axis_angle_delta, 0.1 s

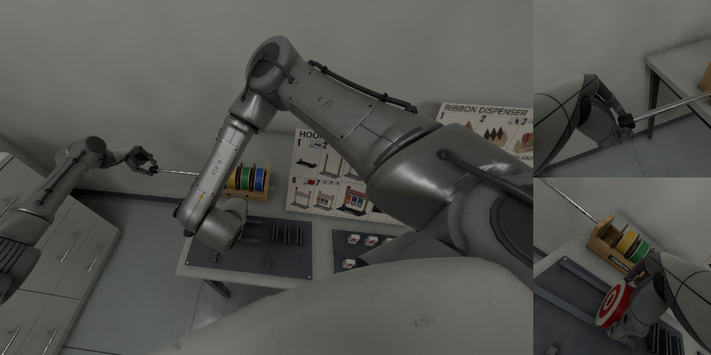R 426 -45 66, 0 0 -100, 88 -48 0, 54, tips 11 2 134, 16 98 136, 7 47 75, -11 44 67. L 761 181 55, -20 -37 -91, -87 49 0, 10, tips 16 -32 134, 17 -69 135, 7 -49 67, -11 -47 60. Base. Head -23 54. Camera 124 -26 713, 53 -23 -82, -39 -92 0

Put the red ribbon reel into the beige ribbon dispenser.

right position: 0.0 0.0 -0.1; rotation: 0.26 -0.82 -0.51 0.1; gripper: 3.9; thumb: 0.2 3.1 -0.3; index: 0.2 -3.0 -0.2; middle: 0.0 0.0 -0.2; ring: 0.0 0.0 -0.3
left position: 0.0 0.0 0.0; rotation: 0.57 0.07 -0.82 0.1; gripper: 0.0; thumb: 0.4 -3.3 -1.4; index: 0.5 3.4 -1.6; middle: 0.0 0.0 0.0; ring: 0.0 0.0 0.0
base: 0.0 0.0 0.0
